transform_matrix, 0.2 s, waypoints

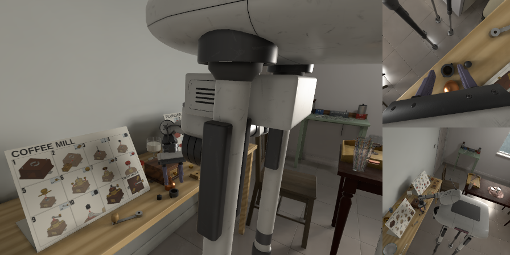R 498 -161 67, -33 19 -92, 49 87 1, 54. Base. Camera -17 412 490, 59 -77 -24, -79 -61 3
matrix: -0.807 0.489 -0.332 0.498 0.449 0.873 0.194 -0.161 0.384 0.007 -0.923 0.067; gripper: 0.054
base: 0.000 0.000 0.000

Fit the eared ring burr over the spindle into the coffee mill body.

matrix: -0.808 0.482 -0.339 0.498 0.441 0.876 0.195 -0.161 0.391 0.008 -0.920 0.061
